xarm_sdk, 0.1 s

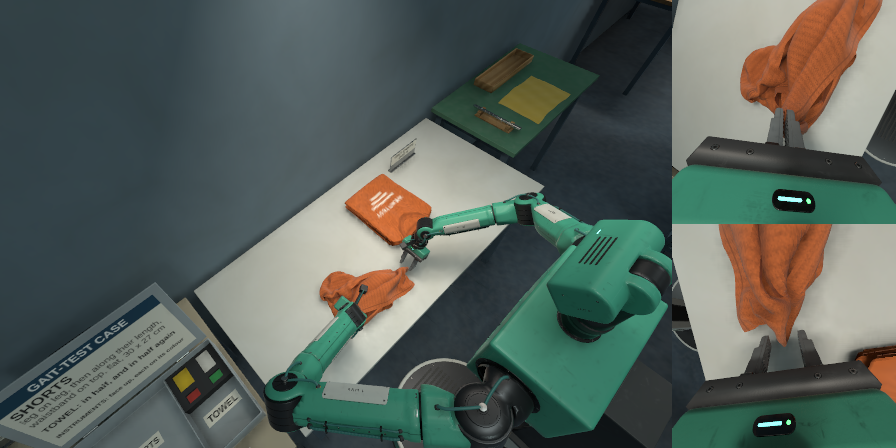R 551 -191 856, 0 37 -93, 100 -1 0, 40. L 550 149 966, 38 -32 -87, -92 -20 -33, 4. Base. Camera 182 487 2240, 44 -36 -82, -68 -73 -4
right.set_servo_cartesian([551.4, -191.4, 855.5, -179.7, -21.5, 89.4])
right.set_gripper_position(310)
left.set_servo_cartesian([550.5, 148.7, 965.7, -158.9, -21.7, -86.1])
left.set_gripper_position(33)
base.move(0.0, 0.0, 0.0)

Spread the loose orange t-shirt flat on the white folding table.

right.set_servo_cartesian([544.5, -193.2, 860.7, -179.7, -16.3, 89.4])
left.set_servo_cartesian([550.5, 148.8, 965.6, -159.0, -21.7, -86.1])
left.set_gripper_position(0)
